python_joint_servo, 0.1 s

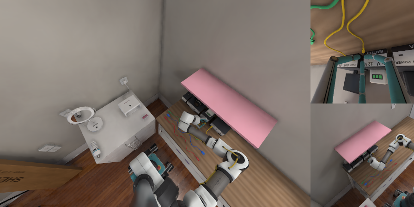R joints 95 11 -114 105 47 -102 70, 666 -26 812, 61 -43 -67, 75 58 31, 14, tips 0 -14 199, 12 7 199, -11 7 200. Torso joints 254. Base. Camera 129 45 1759, 30 36 -89, 76 -65 0
arm.servo_j([1.660, 0.193, -1.986, 1.841, 0.813, -1.780, 1.221])
arm.gripper.move(0.014)
arm.move_thumb(0.000, -0.014, 0.199)
arm.move_index(0.012, 0.007, 0.199)
arm.move_middle(-0.011, 0.007, 0.200)
torso.move(0.254)
base.move(0.000, 0.000, 0.000)

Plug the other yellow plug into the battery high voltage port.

arm.servo_j([1.652, 0.200, -1.997, 1.828, 0.795, -1.757, 1.215])
arm.move_index(0.011, 0.007, 0.199)
